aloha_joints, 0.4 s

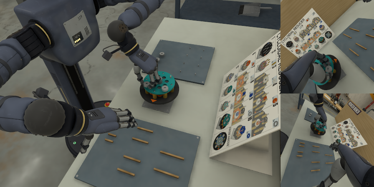R joints 112 65 -101 79 128 -79 -56, 539 -360 192, 0 0 -100, 34 94 0, 96, tips 15 -26 115, 21 119 115, 4 121 117, -12 121 113, -28 117 92. L joints 101 8 -94 103 63 -90 98, 493 -71 115, 0 0 -100, -100 -3 0, 23, tips 15 -28 125, 23 -66 125, 6 -66 125, -10 -40 65, -21 -39 59. Torso joints 641. Base. Camera 830 -571 707, -41 55 -73, 85 51 -9
[1.761, 0.141, -1.640, 1.806, 1.104, -1.567, 1.708, 0.24, 0.015, -0.028, 0.125, 0.023, -0.066, 0.125, 0.006, -0.066, 0.125, -0.010, -0.040, 0.065, -0.021, -0.039, 0.059, 1.958, 1.137, -1.767, 1.380, 2.233, -1.387, -0.983, 1.00, 0.015, -0.026, 0.115, 0.021, 0.119, 0.115, 0.004, 0.121, 0.117, -0.012, 0.121, 0.113, -0.028, 0.117, 0.092, 0.641, 0.000, 0.000, 0.000]

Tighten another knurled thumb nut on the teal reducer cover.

[1.756, 0.119, -1.634, 1.791, 1.106, -1.614, 1.755, 0.18, 0.015, -0.032, 0.124, 0.024, -0.062, 0.126, 0.006, -0.061, 0.125, -0.010, -0.040, 0.066, -0.021, -0.039, 0.059, 1.959, 1.137, -1.766, 1.381, 2.234, -1.387, -0.982, 1.00, 0.015, -0.026, 0.115, 0.021, 0.119, 0.115, 0.004, 0.120, 0.117, -0.012, 0.121, 0.113, -0.028, 0.117, 0.092, 0.641, 0.000, 0.000, 0.000]
